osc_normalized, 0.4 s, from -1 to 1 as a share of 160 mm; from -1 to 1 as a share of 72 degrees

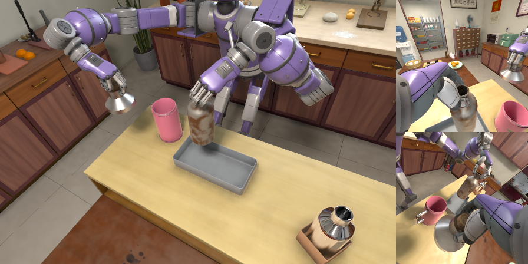R 605 -172 300, 0 0 -100, -17 99 0, 44, tips 15 17 124, 24 76 125, 7 76 125, -10 43 55. L 540 132 334, 5 -53 -84, -99 9 -11, 30, tips 15 -24 124, 21 -69 125, 3 -70 125, -12 -64 122. Base. Camera 1003 462 786, -54 -41 -73, -52 85 -10

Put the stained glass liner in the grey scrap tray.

[0.000, 0.000, 0.000, 0.000, 0.000, 0.000, 0.40, 0.000, 0.000, 0.000, 0.000, 0.000, 0.000, 0.000, 0.000, 0.000, 0.000, 0.000, 0.000, 0.042, 0.166, -0.506, 0.000, 0.000, -0.022, 0.67, 0.000, 0.000, 0.000, 0.000, 0.000, 0.000, 0.000, 0.000, 0.000, 0.000, 0.000, 0.000, 0.000, 0.000, 0.000]
